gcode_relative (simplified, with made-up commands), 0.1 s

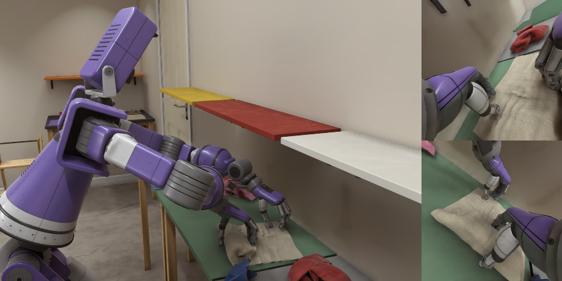R 461 -183 21, 0 0 -100, 100 -4 0, 78, tips 15 0 125, 21 94 126, 3 93 126, -13 94 121. L 625 -134 27, 13 -16 -98, -63 75 -20, 23, tips 15 -28 125, 21 -65 125, 4 -65 125, -12 -66 122. Base. Camera 17 -1287 605, 31 93 -22, 95 -32 -2

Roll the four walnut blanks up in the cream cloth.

T1 G91 G1 X-0.1 Y0.1 Z4.2 A0.0 B0.0 C0.0 S72.8
T1 M100 (thumb) -0.1 3.9 0.0
T1 M100 (index) 0.0 -3.9 0.0
T1 M100 (middle) 1.0 -5.2 0.0
T1 M100 (ring) 0.0 -6.1 0.0
T2 G91 G1 X0.1 Y0.1 Z1.2 A-0.1 B-0.1 C0.5 S30.1
T2 M100 (thumb) 0.2 6.1 0.0
T2 M100 (index) 0.0 -6.0 0.0
T2 M100 (middle) -0.3 -6.3 0.5
T2 M100 (ring) 0.0 -5.8 -0.1
